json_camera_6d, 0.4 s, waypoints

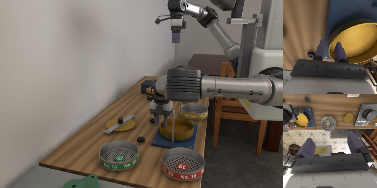R 183 -288 1164, 2 95 33, 15 -32 93, 94. L 93 133 1033, 1 94 33, 95 9 -30, 30. Base. Camera 524, -2 -95 -33
{"right": {"position": [0.183, -0.288, 1.164], "rotation": [-0.989, -0.034, 0.144, 0.147, -0.324, 0.934], "gripper": 0.094}, "left": {"position": [0.093, 0.133, 1.033], "rotation": [0.313, -0.316, 0.896, 0.950, 0.093, -0.299], "gripper": 0.030}, "base": [0.000, 0.000, 0.000]}

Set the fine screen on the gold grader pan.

{"right": {"position": [0.183, -0.288, 1.164], "rotation": [-0.989, -0.034, 0.144, 0.147, -0.324, 0.934], "gripper": 0.094}, "left": {"position": [0.052, 0.115, 0.996], "rotation": [0.594, -0.272, 0.757, 0.804, 0.187, -0.564], "gripper": 0.030}, "base": [0.000, 0.000, 0.000]}
